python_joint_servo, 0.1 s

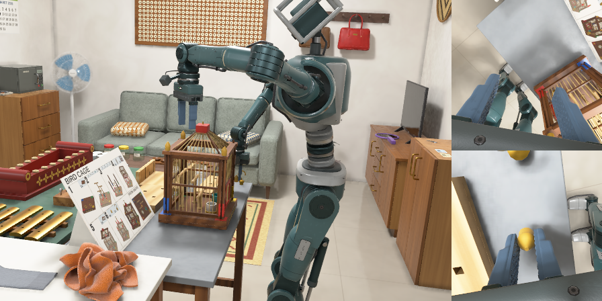R joints 69 64 -119 103 -117 47 -37, 332 -343 64, 0 0 -100, -100 0 0, 19. L joints 133 67 -124 112 -73 90 -100, 399 330 432, 0 0 -100, 64 -76 0, 64. Torso joints 492. Base. Camera 51 1658 689, 16 -96 -24, -98 -18 5
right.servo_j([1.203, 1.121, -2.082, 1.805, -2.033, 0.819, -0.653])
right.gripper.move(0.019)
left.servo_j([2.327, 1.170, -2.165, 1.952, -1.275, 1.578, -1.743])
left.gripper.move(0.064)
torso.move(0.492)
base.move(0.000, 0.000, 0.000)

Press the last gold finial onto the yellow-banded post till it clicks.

right.servo_j([1.268, 1.136, -2.041, 1.961, -2.045, 0.959, -0.557])
right.gripper.move(0.000)
